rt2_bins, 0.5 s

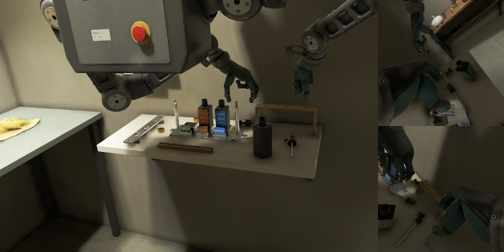R 376 -341 203, -1 -1 -100, 94 34 -1, 52, tips 15 13 124, 24 80 125, 7 80 126, -10 40 66. L 365 -137 181, 12 5 -99, -22 98 2, 62, tips 15 -8 124, 23 -85 125, 7 -85 125, -10 -40 66. Base. Camera -695 -448 545, 83 41 -38, 40 -91 -10

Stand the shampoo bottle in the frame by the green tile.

0 128 128 128 128 128 128 119 128 128 128 128 128 128 128 128 128 128 128 128 113 96 128 127 138 57 90 128 128 128 128 128 128 128 128 128 128 128 128 128 128 128
